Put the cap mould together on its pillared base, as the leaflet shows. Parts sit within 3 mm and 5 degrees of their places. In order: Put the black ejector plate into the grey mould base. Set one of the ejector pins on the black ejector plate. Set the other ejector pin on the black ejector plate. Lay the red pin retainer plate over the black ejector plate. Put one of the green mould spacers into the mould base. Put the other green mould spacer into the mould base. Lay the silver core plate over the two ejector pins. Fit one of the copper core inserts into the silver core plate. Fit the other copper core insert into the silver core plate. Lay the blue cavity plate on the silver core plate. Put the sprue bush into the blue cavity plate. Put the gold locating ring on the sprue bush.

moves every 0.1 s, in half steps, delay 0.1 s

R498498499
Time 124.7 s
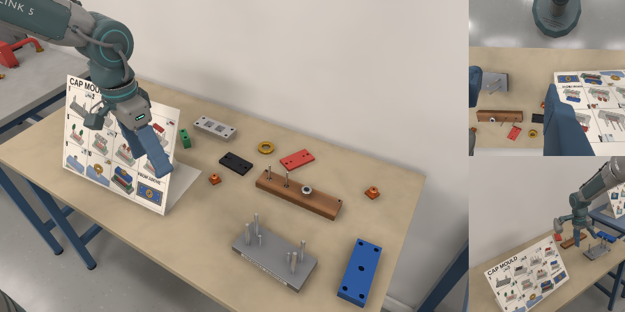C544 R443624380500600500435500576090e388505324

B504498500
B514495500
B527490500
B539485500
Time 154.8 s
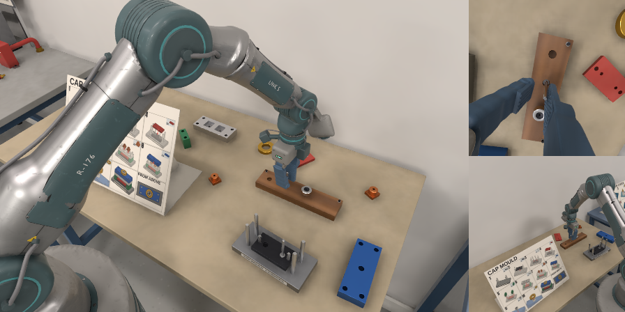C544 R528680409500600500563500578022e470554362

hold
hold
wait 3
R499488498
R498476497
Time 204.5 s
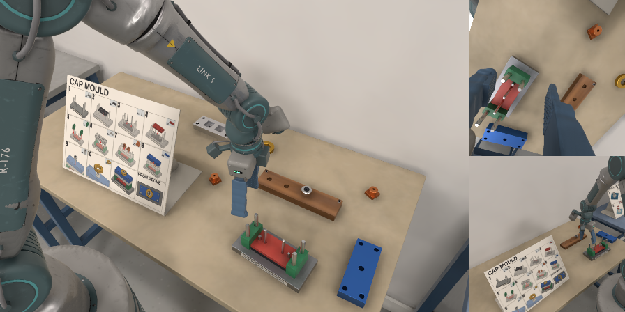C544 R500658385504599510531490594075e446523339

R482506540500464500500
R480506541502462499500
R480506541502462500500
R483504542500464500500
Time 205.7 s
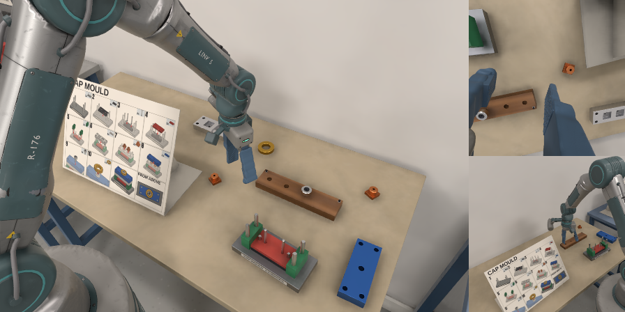C544 R489663413495600508449490586076e447531356

R484504539502464501500
R482506541502462501500
R481506541500462500500
R482504541500464500500
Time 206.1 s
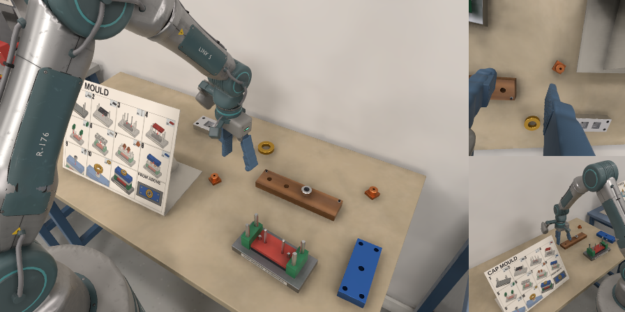C544 R486664422492599507427490568075e447535362

R484504541503464500500
R484506540503464500500
R484506539500464500500
R484506538500462500500
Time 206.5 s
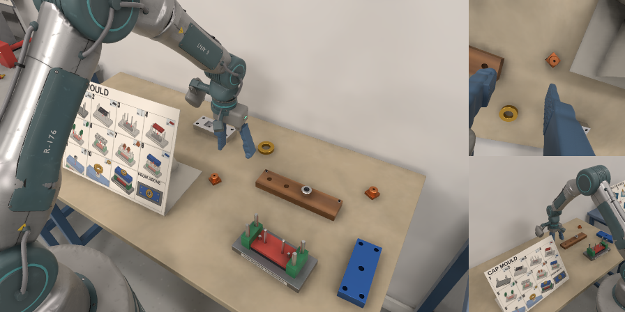C544 R482666432491599505411490545076e446539368

R485504540500462500500
R484504539500464500500
R482504540503464501500
R484506540502464501500
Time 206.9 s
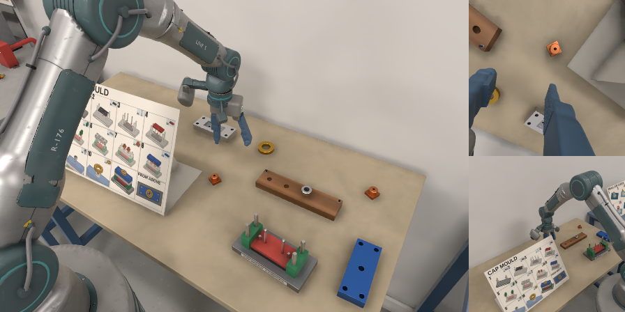C544 R479668441490599501402490518075e446545374

R485506540500464500500
R485504538500464500500
R482504539502462500500
R484504540502462500500
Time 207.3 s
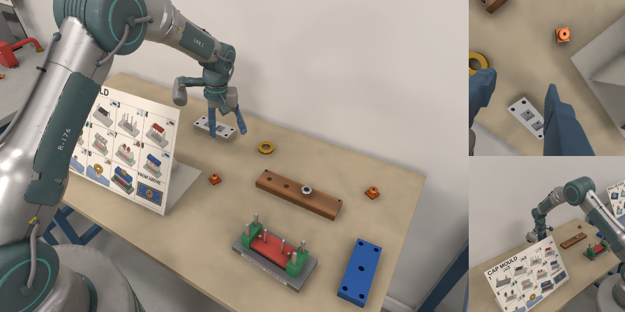C544 R475669450490599499401489490076e444551381

R485506539500464500500
R485506540500464500500
R485506540502464500500
R484504539502464501500
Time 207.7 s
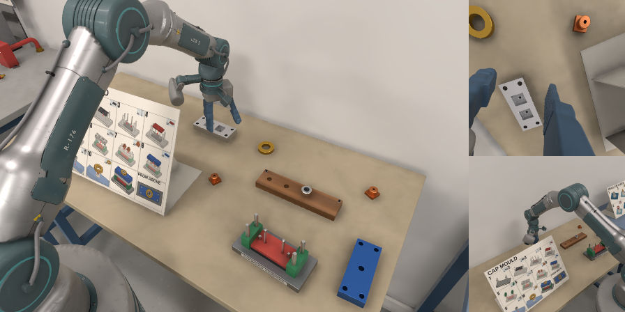C544 R472671460490599495408489462075e443558387

R486506537500464500500
R486508540500462500500
R485512540502462501500
R486514536503464499500
